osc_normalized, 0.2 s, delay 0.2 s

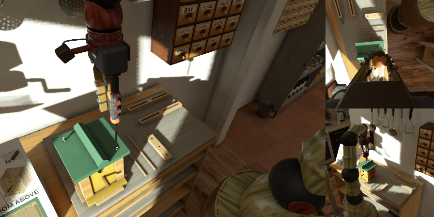R 487 187 373, 0 1 -100, -96 27 0, 30. Base. Camera 169 435 739, 41 -62 -67, -78 -62 10

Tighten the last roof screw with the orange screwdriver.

[0.045, 0.026, 0.107, 0.004, -0.005, 0.509, 1.00, 0.000, 0.000, 0.000]
